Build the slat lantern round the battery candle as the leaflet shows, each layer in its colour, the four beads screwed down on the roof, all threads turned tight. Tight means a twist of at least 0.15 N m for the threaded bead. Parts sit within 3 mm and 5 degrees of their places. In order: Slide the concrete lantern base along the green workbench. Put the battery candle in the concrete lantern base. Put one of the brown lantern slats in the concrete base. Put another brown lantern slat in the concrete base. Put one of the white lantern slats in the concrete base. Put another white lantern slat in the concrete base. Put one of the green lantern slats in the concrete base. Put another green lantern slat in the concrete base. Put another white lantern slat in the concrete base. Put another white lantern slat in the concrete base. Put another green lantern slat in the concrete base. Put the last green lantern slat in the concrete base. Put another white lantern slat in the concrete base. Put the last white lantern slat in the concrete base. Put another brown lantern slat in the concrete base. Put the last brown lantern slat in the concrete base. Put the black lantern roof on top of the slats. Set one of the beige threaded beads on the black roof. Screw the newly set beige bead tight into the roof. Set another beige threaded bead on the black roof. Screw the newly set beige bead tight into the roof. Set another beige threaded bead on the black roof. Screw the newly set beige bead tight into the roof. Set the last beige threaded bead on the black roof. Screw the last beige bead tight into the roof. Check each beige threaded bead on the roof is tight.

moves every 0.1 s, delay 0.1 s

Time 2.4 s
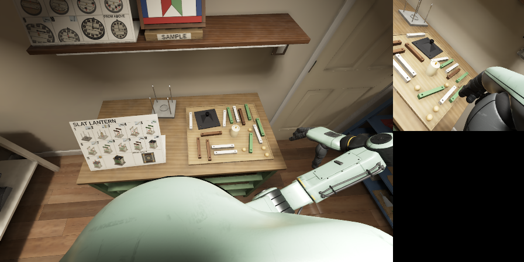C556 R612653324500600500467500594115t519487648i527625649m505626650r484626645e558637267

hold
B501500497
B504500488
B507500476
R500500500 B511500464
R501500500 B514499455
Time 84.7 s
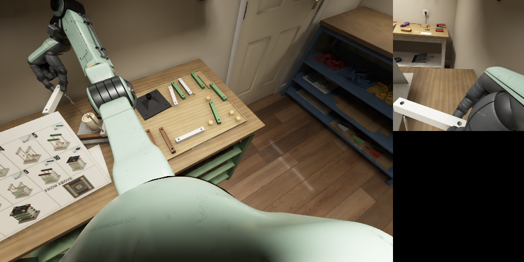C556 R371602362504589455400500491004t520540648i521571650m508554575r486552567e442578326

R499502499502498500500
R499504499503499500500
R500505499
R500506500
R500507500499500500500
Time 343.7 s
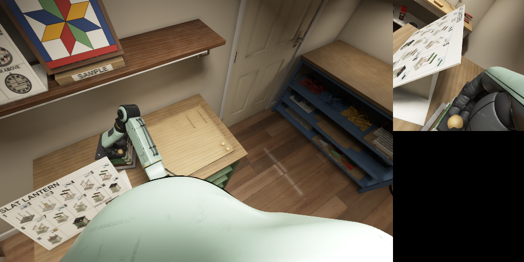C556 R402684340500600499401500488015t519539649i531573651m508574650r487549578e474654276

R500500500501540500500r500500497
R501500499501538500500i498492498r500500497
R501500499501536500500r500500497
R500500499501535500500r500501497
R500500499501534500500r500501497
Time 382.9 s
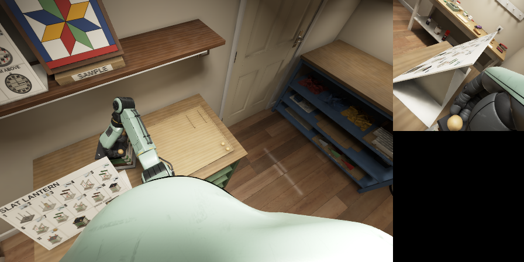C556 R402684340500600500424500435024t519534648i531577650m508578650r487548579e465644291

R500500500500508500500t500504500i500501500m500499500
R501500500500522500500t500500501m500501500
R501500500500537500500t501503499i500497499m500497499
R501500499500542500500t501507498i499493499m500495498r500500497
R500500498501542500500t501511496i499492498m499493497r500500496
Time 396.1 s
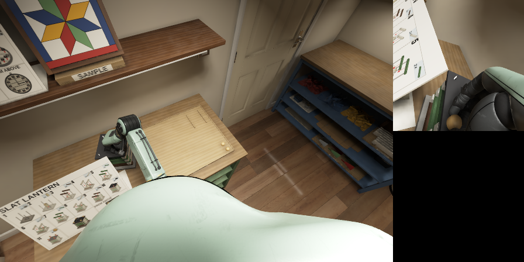C556 R403685340500600499404501527015t516540648i531575650m508573649r487548575e477657269

R499499500501535500500t506509498r500501497
R499499500501534500500t507511498r500501497
R499499500501534500500r500501497
R499500499501531500500t508512497r500501497
R499500499501519500500
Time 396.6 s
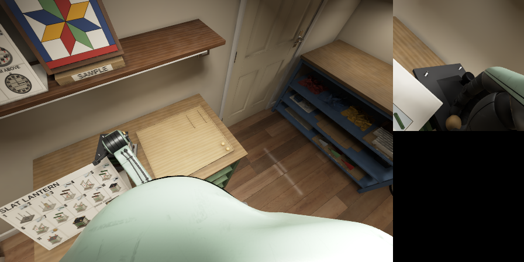C556 R403685340500600500447500585015t517539648i530574650m508571648r487550569e477660258

R498499499m499498500r499502499
hold
hold
Rt504506498i500497499m500500499
R498500500500498499500t499500500i500499500m501500500r501499500
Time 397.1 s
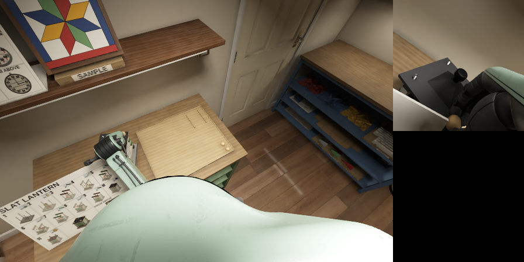C556 R403685339500600501456499590014t517539648i531574650m507570649r486552568e477660258

R498500500500495499500t500499500i500501500m501501500
R498499500500491500500m500501500
R499500499499482500500t501500500i500502500m500502500
R500500499499472500500t501500500m500502500
R501500500500467500500t501498500i500502500m500503500
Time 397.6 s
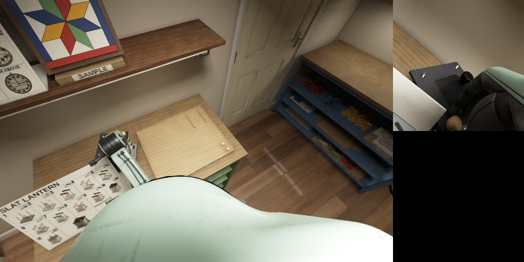C556 R402684339500600500433500574019t516537648i531576650m508574649r487551568e478659260

R501500501500466500500i500501500
R500500501499466500500
R500500501499465500500t501499500m500501500r500499504
R500500501499463500500t502499500m500502500r500499506
R501500501499461500500m500502501r500498507
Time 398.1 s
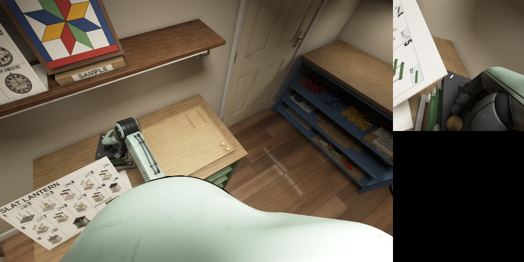C556 R402685340500600501401500515023t517534648i531577650m508576649r487550571e476656271

R501500501499459500500t502500500i500501500r500499506
R500500501499458500500r500499505
R500500501499458500500
R500499500499460499500r500500502
R500499500499475499500
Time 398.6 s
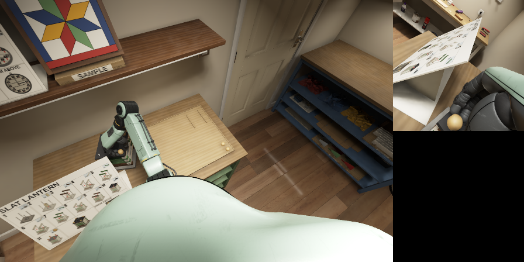C556 R403685340500600501420500440025t519534648i531578650m508578650r487548579e466645290

hold
hold
R500499499
R500500499500500500500
hold
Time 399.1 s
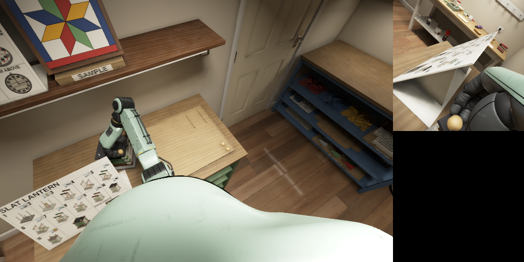C556 R402684340500600500425500434025t519534648i531578650m508578650r487549579e465644292

Rt500503500i500497500m500497500
R500500500500501500500t500504500i500495500m500495500
R500500500500503500500t500504500m500495500
R501500500500505500500t500503500i499500500m500495500
R501500501500515500500t501501499i500499499m500499499
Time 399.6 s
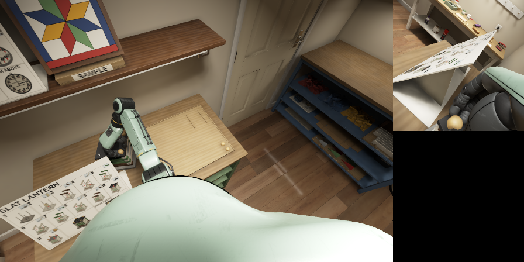C556 R402684340500600500422500437018t519537649i531576650m508574651r487549579e466645291

R501500500500530500500t501506498i499496499m500497498r500500498
R501500499500540500500t502510497i499493498m500495497r500500496
R501500499501543500500t502511497m500494497
R500500499501542500500i499494498r500500497
R500499500501540501500t503509498r500500497
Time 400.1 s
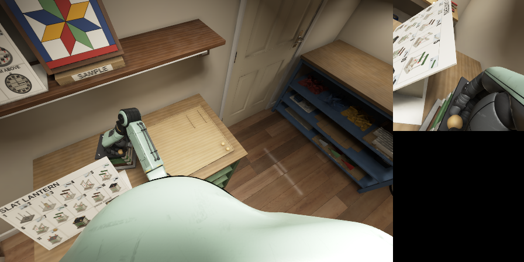C556 R402685340501600500400501504015t517540647i531574649m508574649r487549575e475655275

R500499500501539501500r500500497
R500500500500537500500t506509498r500501497
R500500498500535500500m500497499r500501497
R499499498501534500500
R499500498501534499500t507510498i499493498m500499500r500501497
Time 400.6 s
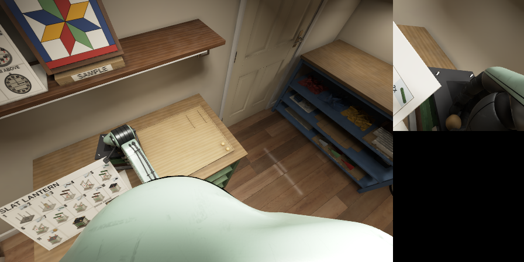C556 R403685340500600500427500568015t517539648i531575650m508572649r487550570e478659261

R499500500501534499500
R499500500501526500500
R499500499500512500500r499501499
hold
hold
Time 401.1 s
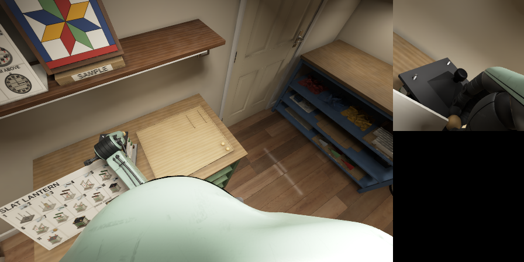C556 R403685339500600500457500590015t517539648i531574649m508571649r486551568e477660258

R498500500500499499500t505508498i499496499
R498500500500498500500t502503500i500499500m500499500
R498500500500495500500t500499500i500501500m500501500
R499500500500491500500
R499500499499481500500i500501500m500502500
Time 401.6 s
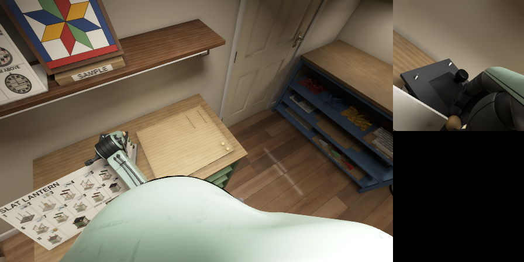C556 R402684340500600501450499587018t517536649i531575650m508572649r486551568e477660258

R500501499499472499500t501500500i500501500
R500500500500468500500t501498500i500503500m500503500
R501500501500466500500i500502500
R501500501500465500500i500501500
R500500501499465500500m500501500r500499503
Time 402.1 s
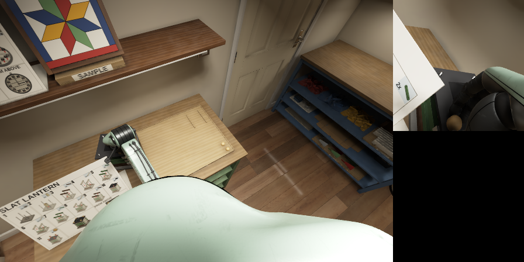C556 R402684340500600501412500548023t517535648i532578650m508576649r486551568e478659263

R500500501499463500500t501500500m500501500r501499506
R500500501499461500500t501499500i499500500m500502500r501499506
R500500500499459500500t501499500m500502501r500499506
R500500500499458500500t501499500r500499506
R501500501499458499500r500499505
